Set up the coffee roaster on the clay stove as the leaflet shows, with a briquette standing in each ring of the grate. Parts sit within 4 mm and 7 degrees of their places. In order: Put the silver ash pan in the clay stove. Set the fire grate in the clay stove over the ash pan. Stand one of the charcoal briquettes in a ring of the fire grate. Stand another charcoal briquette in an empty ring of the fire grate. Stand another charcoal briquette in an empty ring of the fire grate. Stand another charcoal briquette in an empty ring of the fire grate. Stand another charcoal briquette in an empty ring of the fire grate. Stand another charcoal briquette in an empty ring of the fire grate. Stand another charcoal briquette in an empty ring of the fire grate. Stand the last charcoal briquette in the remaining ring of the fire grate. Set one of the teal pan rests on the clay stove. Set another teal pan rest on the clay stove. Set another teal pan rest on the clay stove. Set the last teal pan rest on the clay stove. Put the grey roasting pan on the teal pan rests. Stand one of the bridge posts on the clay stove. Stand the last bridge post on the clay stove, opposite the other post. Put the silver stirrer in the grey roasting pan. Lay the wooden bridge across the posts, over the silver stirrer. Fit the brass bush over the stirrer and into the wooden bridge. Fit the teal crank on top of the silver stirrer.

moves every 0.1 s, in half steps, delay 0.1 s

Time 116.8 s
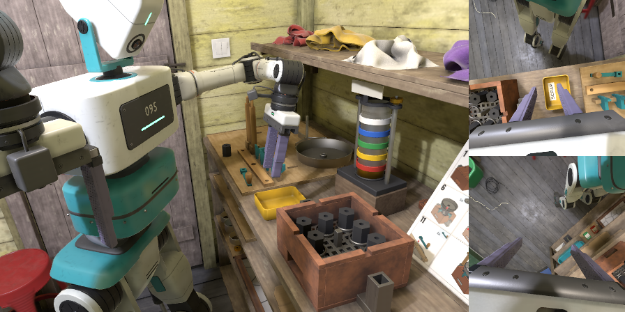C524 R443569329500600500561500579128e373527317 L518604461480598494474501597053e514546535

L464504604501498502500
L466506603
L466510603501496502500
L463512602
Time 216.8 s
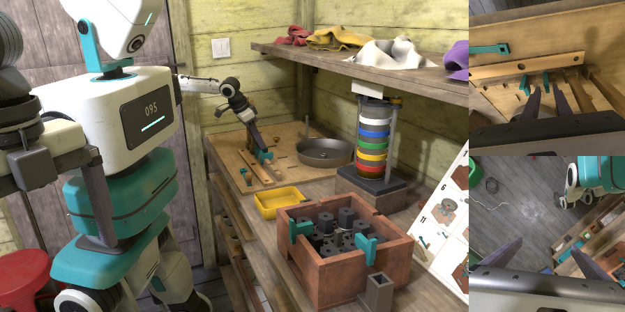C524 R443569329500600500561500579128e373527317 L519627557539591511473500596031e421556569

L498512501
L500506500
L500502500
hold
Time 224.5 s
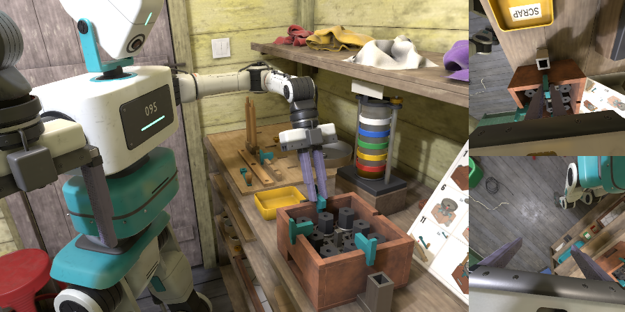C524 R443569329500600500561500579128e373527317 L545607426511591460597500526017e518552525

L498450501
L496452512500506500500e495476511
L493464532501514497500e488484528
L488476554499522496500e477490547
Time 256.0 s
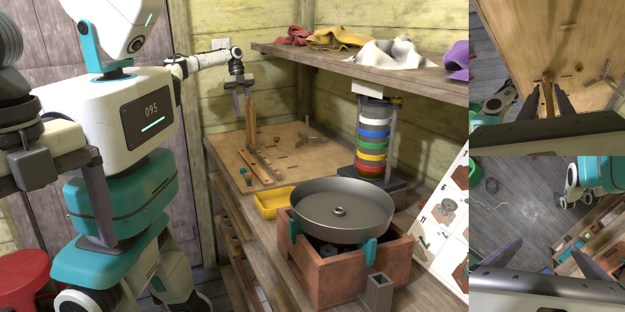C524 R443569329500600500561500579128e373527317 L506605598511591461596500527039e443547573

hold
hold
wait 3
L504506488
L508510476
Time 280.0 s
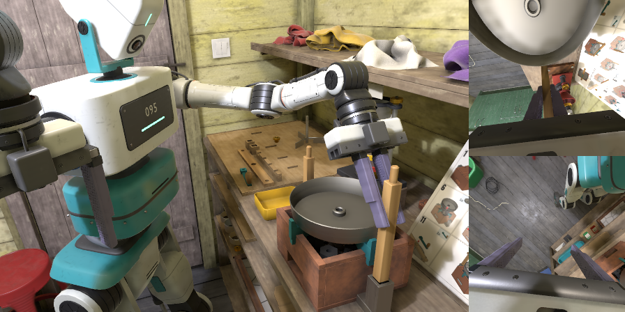C524 R443569329500600500561500579128e373527317 L560587367515581443597500526019e519557470

L500508500
L500508500
L500508500
L500508500
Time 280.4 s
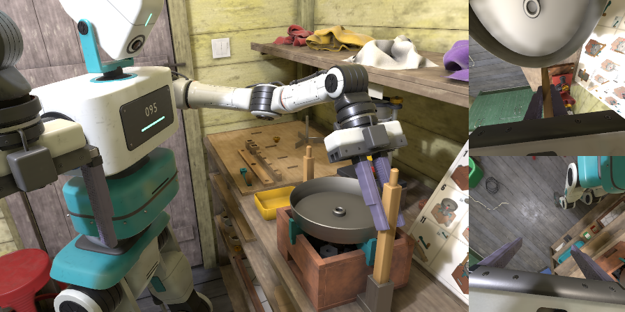C524 R443569329500600500561500579128e373527317 L561589367515581443597500526019e519558470

hold
hold
hold
L498510501
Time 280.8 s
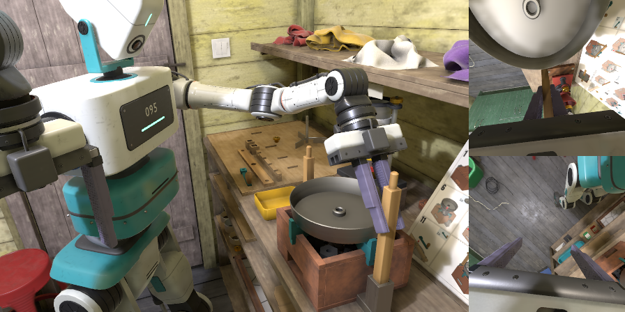C524 R443569329500600500561500579128e373527317 L561590367515581443597500526019e519559470

L497524499
L500532500
L500534500
L500534500
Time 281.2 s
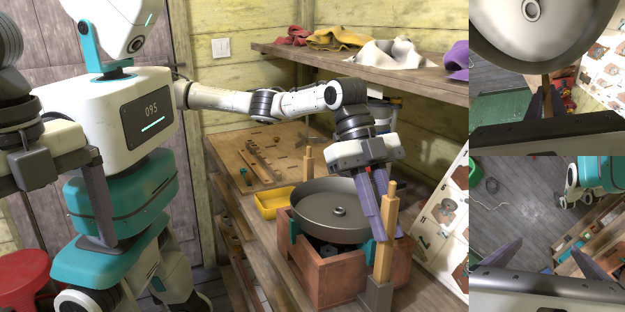C524 R443569329500600500561500579128e373527317 L561595367515581443597500526019e519561471

L497534499
L498532501
L500528500
L500522500
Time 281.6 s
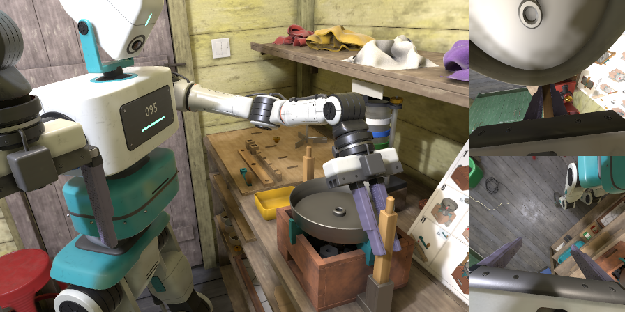C524 R443569329500600500561500579128e373527317 L561603367515581443597500526019e519566472

L499514498
L498510501500498500500
L498508501
hold
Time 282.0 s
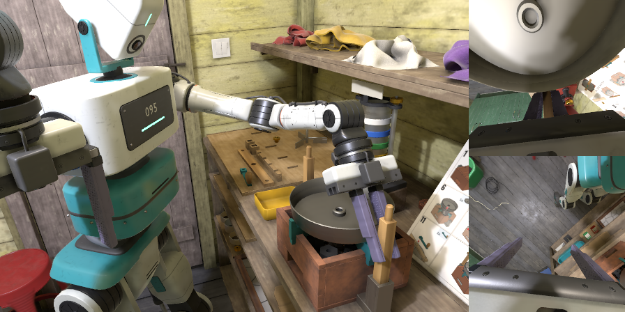C524 R443569329500600500561500579128e373527317 L560605367516581443596500527019e519567472

hold
L500504500500500500510
L500504500500500500506
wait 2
L500490500
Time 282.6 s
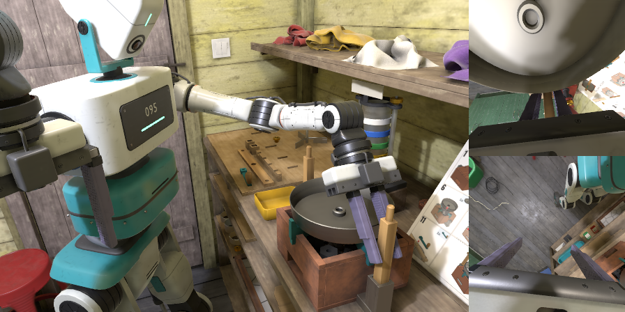C524 R443569329500600500561500579128e373527317 L560606367516581443596500527025e518568472

L500472500
L500454500e506468498
L500440500
L500432500
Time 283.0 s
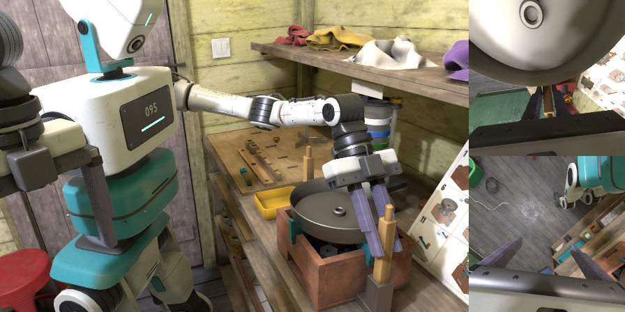C524 R443569329500600500561500579128e373527317 L560599367516581443596500527025e519562472

L499430498
L500428500
L500430500
L499436503500498500506
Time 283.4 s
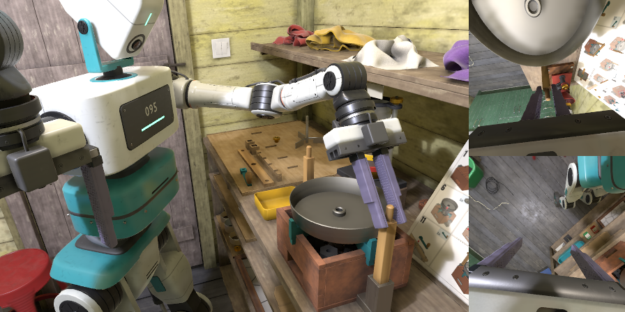C524 R443569329500600500561500579128e373527317 L560583367516581443596500527025e519554469

L501444504
L504458517500492500500
L507474539499484498500
L511486565499476498500
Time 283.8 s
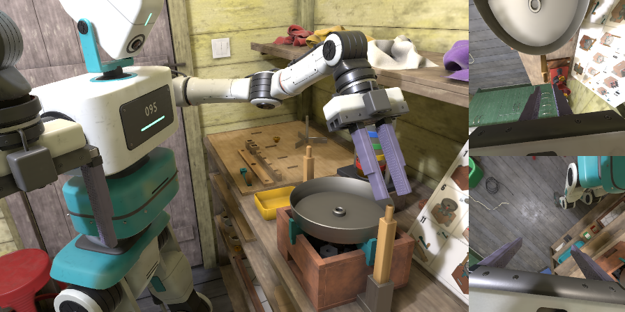C524 R443569329500600500561500579128e373527317 L561573369518581444596500530031e519549469

L513494586500470500500e521510580
L513500597500464500500
L514506602500464500500
L512510603499464503500
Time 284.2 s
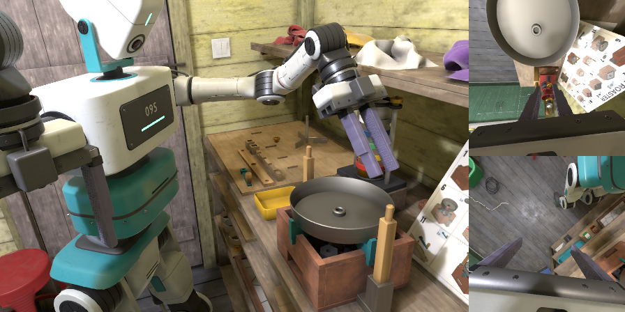C524 R443569329500600500561500579128e373527317 L563571389533580449585499553031e524553490

L512514606499462503500
L510516607501462502500
L508518608501464502500
L508520611501464502500
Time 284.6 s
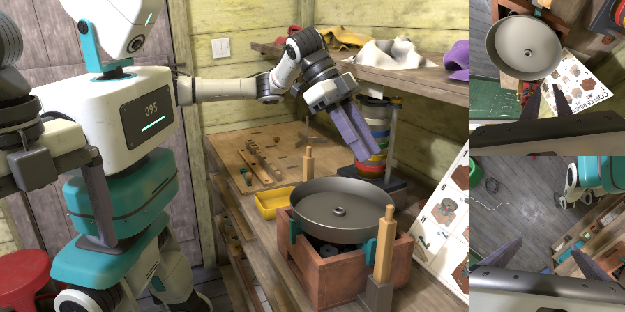C524 R443569329500600500561500579128e373527317 L566574412545580460567500574031e523557506

L508524611501462502500e485510573
L507526609501462502500e482506570
L505528610501462502500
L505528610501464502500
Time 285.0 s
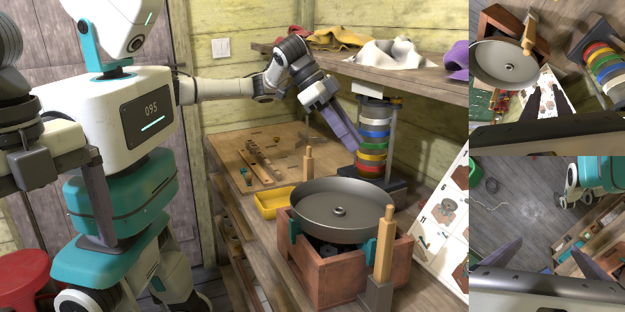C524 R443569329500600500561500579128e373528317 L567579436554580474543500590031e519559522

L503528611501464502500
L502532610503464501500
L501532608503464501500
L502532610501464502500e461500560
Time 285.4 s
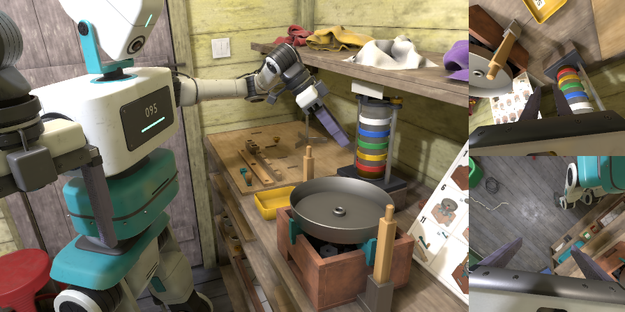C524 R443569329500600500561500579128e373527317 L568585457559580487521500598031e514562533

L502534610501464502500
L501536608501464502500
L500538607501462502500
L501536608500462500500
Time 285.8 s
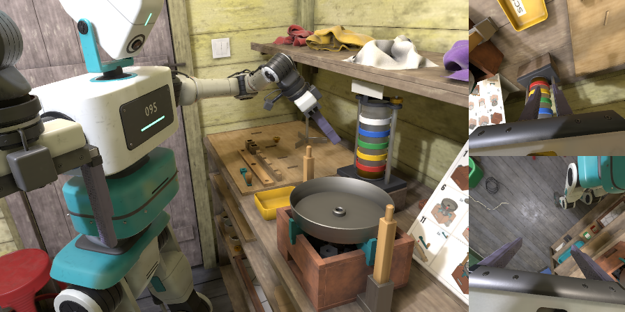C524 R443569329500600500561500579128e373527317 L568593484559580506490500599031e503562548

L501536608500464500500
L500536607501464502500
L502536605503462501500
L502536605503462501500
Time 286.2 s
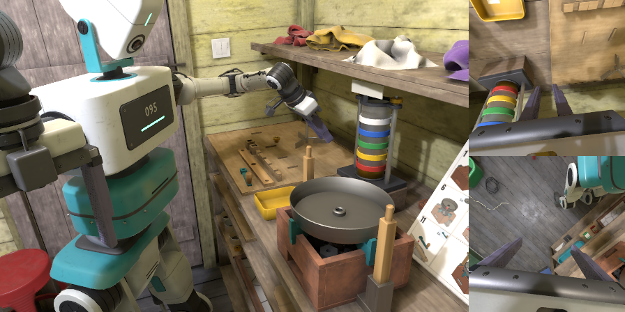C524 R443569329500600500561500579128e373527317 L568601508555581522463500593031e493561557

L502536605500462500500
L501536604500462500500
L499536602500464500500
L501534601500464500500
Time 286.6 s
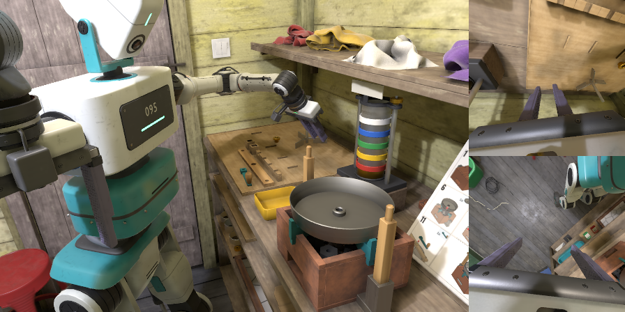C524 R443569329500600500561500579128e373527317 L569608528547581536440500580031e488560561

L503532600500462500500
L503530600500462500500
L502530598500464500500
L500528597500464500500e498498501
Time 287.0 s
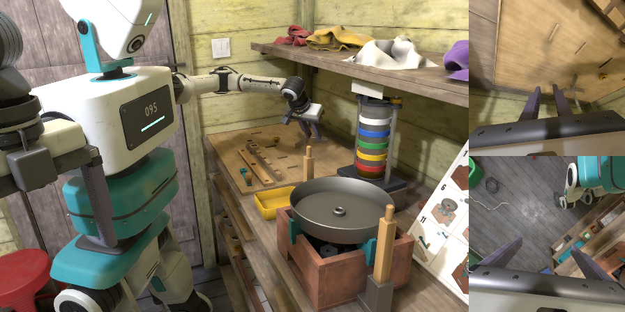C524 R443569329500600500561500579128e373527317 L569616553534581548418500558031e484559563

L500528597500464500500e503502498
L502524591502466499500e507504495
L499522583502470499500
L498516564500478500500
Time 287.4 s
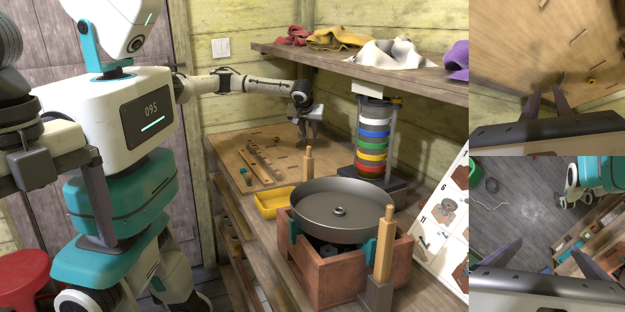C524 R443569329500600500561500579128e373527317 L569622573520581556406499534031e486560562

L496512544500486500500
L496508527502492499500
L498504516
L498502508
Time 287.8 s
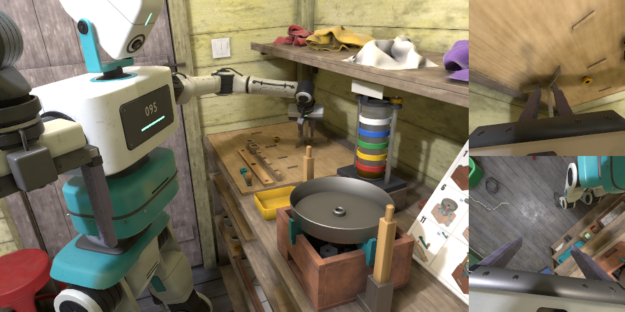C524 R443569329500600500561500579128e373527317 L568625582514581557403500525031e486561562

L499500503500500500500
hold
hold
hold
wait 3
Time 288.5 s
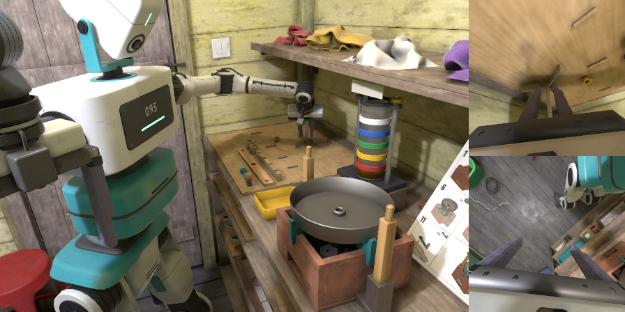C524 R443569329500600500561500579128e373527317 L568625583514581557403500525031e486561562

L503502512499500498500
L508506526
L509510535
L509512535
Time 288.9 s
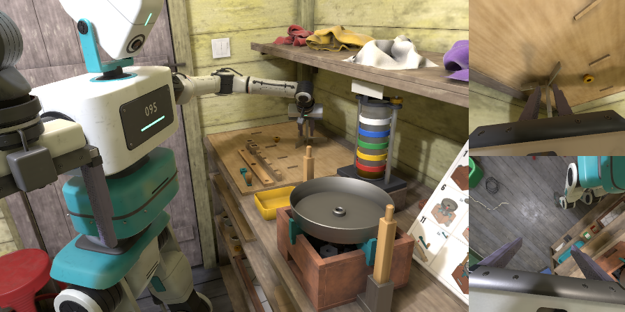C524 R443569329500600500561500579128e373527317 L570626587515581557403500524031e486561562

L508510533
L508508529
L506506520
L503504512
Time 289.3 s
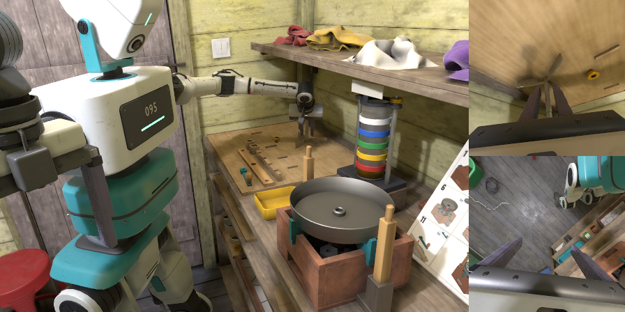C524 R443569329500600500561500579128e373527317 L571628593515581557403500524031e487562561

L501500509
L501500504
L499500503
hold
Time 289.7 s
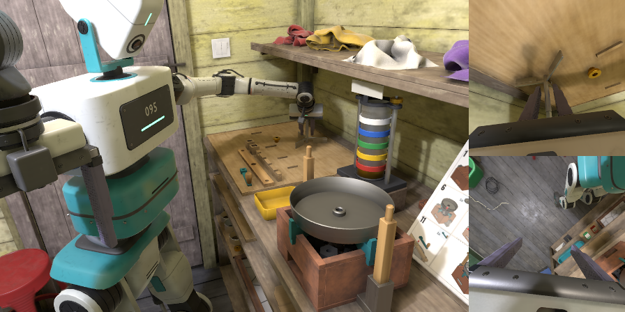C524 R443569329500600500561500579128e373527317 L571628595515581557403500525031e487562561

L500500500500500500469
L500500500
hold
hold
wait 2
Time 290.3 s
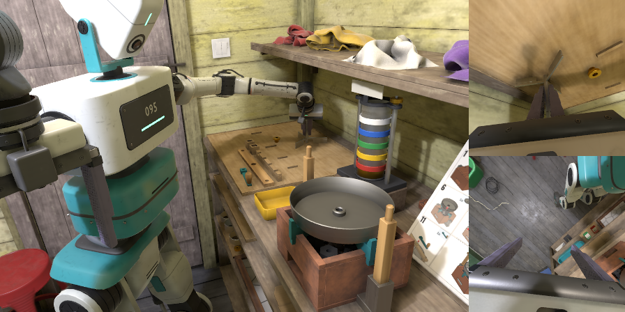C524 R443569329500600500561500579128e373527317 L571628595515581557403500525011e487562561

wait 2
L500486500
L499474498
L499472491500506500500
L494476480500516500500
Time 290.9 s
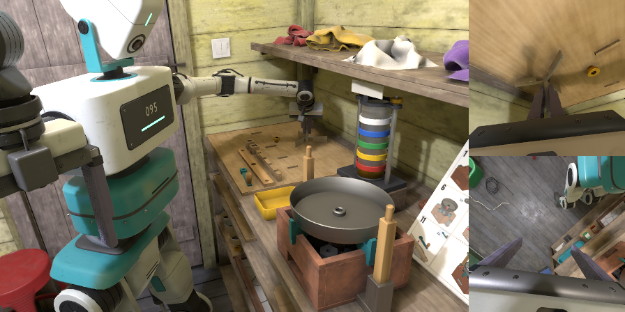C524 R443569329500600500561500579128e373527317 L571625595515581557403500525011e486561562

L490480468500524500500
L485480457500530500500
L483478446500534500500
L481474440500536500500
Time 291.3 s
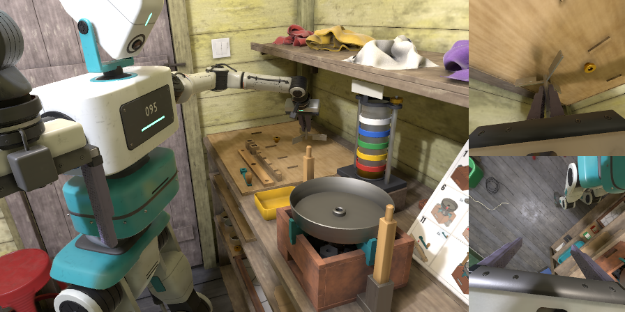C524 R443569329500600500561500579128e373527317 L569621587526581553410500544011e477554567

L479472437500536500500
L479470434500536500500
L480468431501538502500
L482466430501538502500
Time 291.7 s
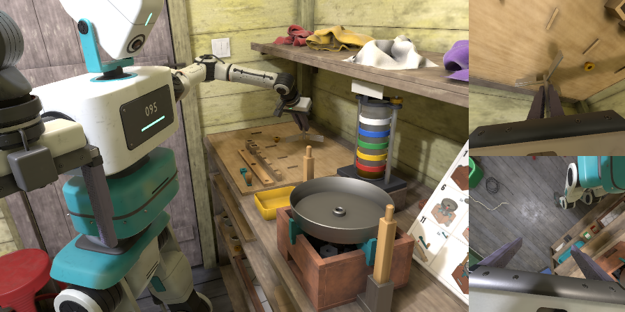C524 R443569329500600500561500579128e373527317 L564615573540580544426500567011e468545570

L482462428500538500500e466480506
L483460425500538500500e467484505
L481458423500536500500
L480458421500536500500
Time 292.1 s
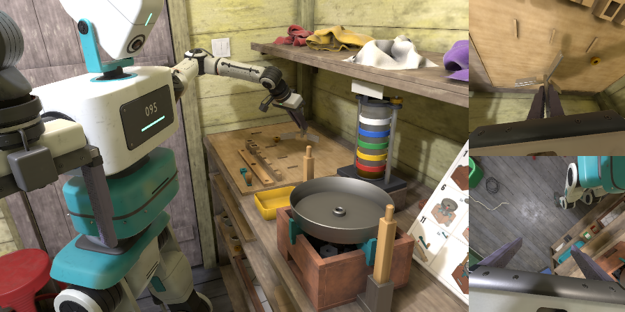C524 R443569329500600500561500579128e373527317 L560607557551580532448499585011e461541572

L481456419500538500500
L481454416500538500500
L482454413500538500500
L482454413500538500500
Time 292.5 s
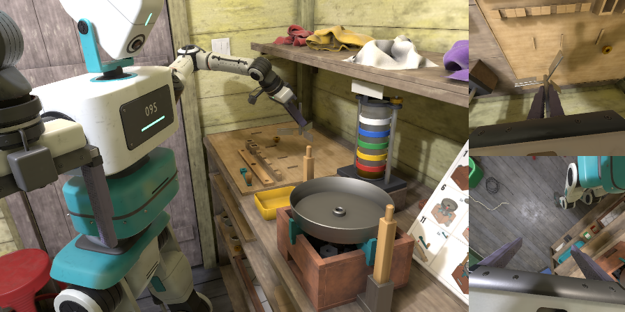C524 R443569329500600500561500579128e373527317 L556597539557580516474499596011e457539572

L482452410500536500500
L483452408500536500500
L485454406500538500500
L485454406500538500500
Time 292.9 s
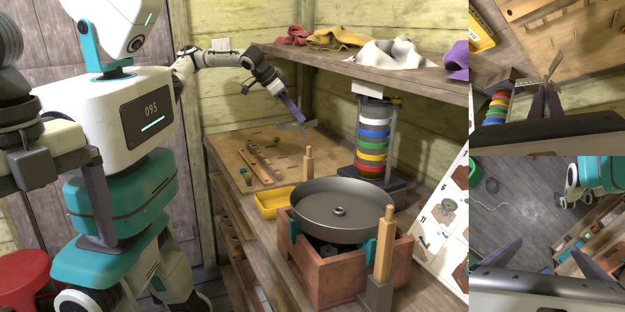C524 R443569329500600500561500579128e373527317 L552587519559580500502499600011e460541572

L485454406500538500500
L486454405500538500500
L488456404500538500500
L488458404500536500500
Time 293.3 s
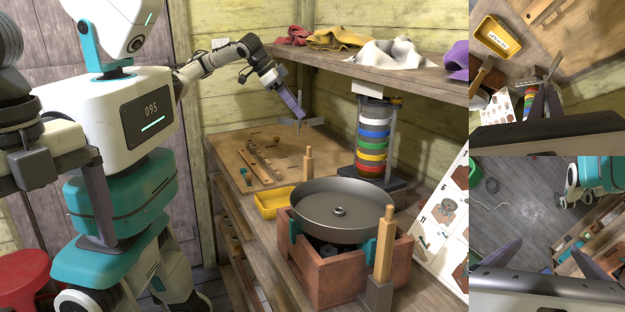C524 R443569329500600500561500579128e373527317 L549579501557581486527498596011e470546570

L491460405500536500500e590534458
L491464405498538501500
L491468405498538501500
L491470405499536498500
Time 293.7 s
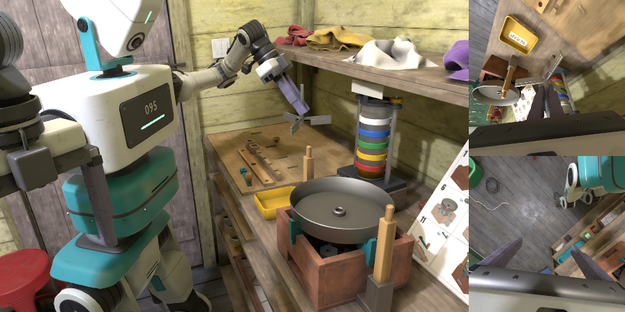C524 R443569329500600500561500579128e373527317 L546569477549581468556499583011e494555557

L493474405499536498500
L495478407500538500500e561498437
L497482410500538500500e554496437
L498484412497536499500
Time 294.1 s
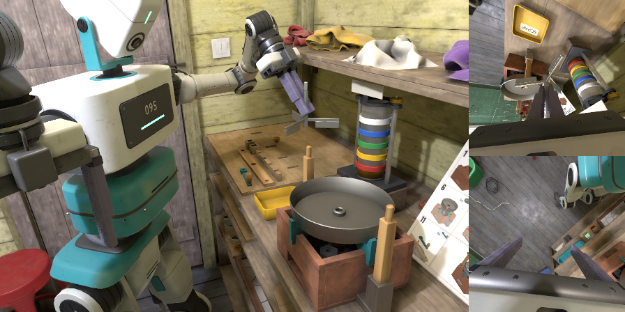C524 R443569329500600500561500579128e373527317 L545565459539581458574499567011e506556546

L498490412498536501500
L500496415500538500500
L501504417499538498500
L504508420497536499500
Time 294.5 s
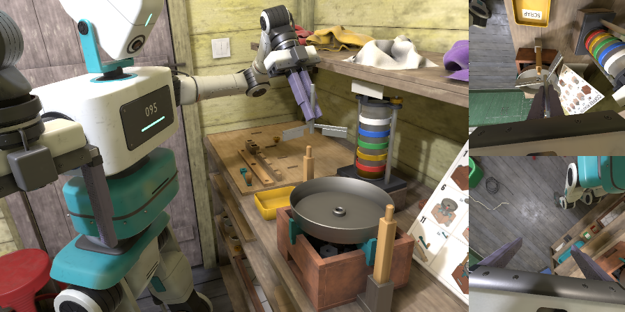C524 R443569329500600500561500579128e373527317 L545563438523582447592499539011e517557528

L505514422498536501500
L507520425499536498500
L508530427499536498500
L509538431499536498500
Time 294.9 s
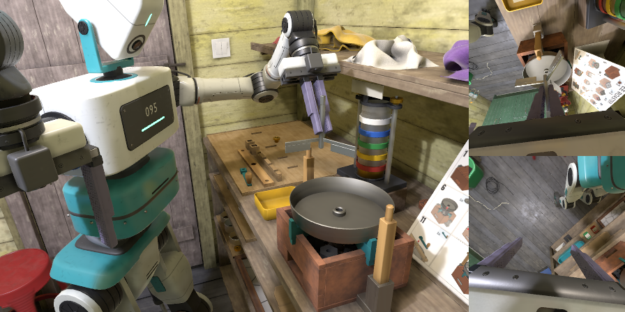C524 R443569329500600500561500579128e373527317 L546566423509581443599500516011e521558517

L511548434500536500500
L512556439500536500500
L509562450497532499500
L508562463499524498500
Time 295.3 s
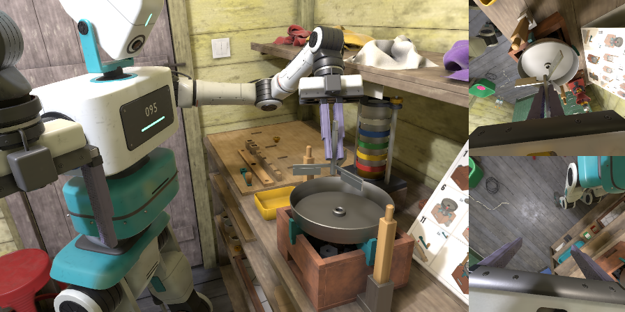C524 R443569329500600500561500579128e373527317 L548577408493581443599500488011e523562503

L507550478500514500500
L503536491500508500500
L501520497
L500510500
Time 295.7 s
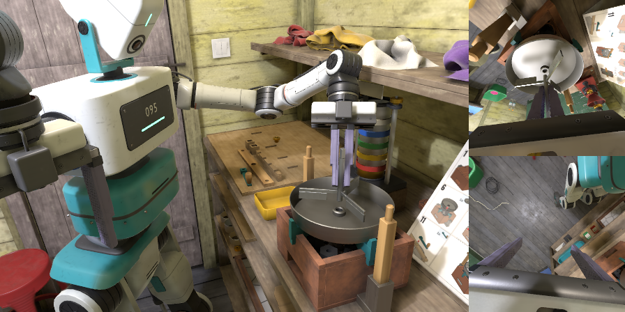C524 R443569329500600500561500579128e373527317 L550588402485581444597500475011e523566497

hold
L500500500
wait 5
L501500502
L501504502
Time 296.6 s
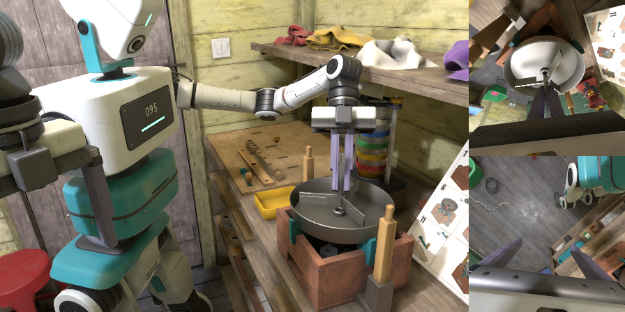C524 R443569329500600500561500579128e373527317 L550590402485581444597500475011e523567497

L500508500
L500510500
L500510500
L498510501
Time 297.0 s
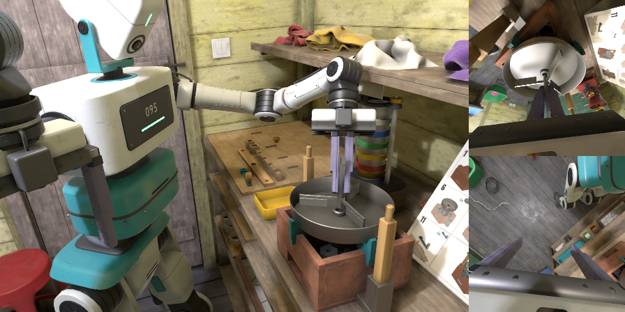C524 R443569329500600500561500579128e373527317 L550591402485581443597500475011e522568498

L498510501
L500508500
L500508500
L500508500
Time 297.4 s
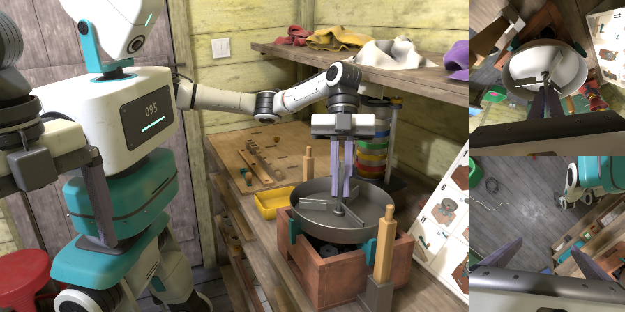C524 R443569329500600500561500579128e373527317 L550594402485581443597500475011e522569498

L500506500
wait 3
L500502500500500500510
L500502500500500500506
hold
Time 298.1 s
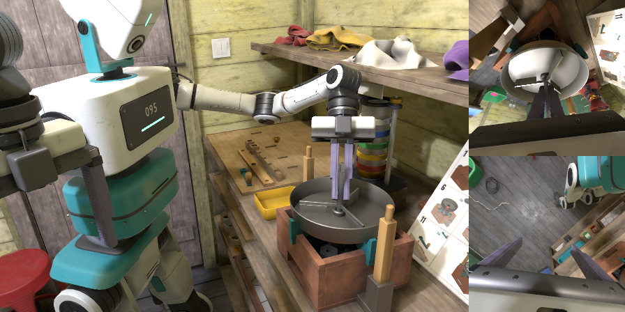C524 R443569329500600500561500579128e373527317 L550595402485581443597500475011e522570498

hold
hold
hold
L500498500
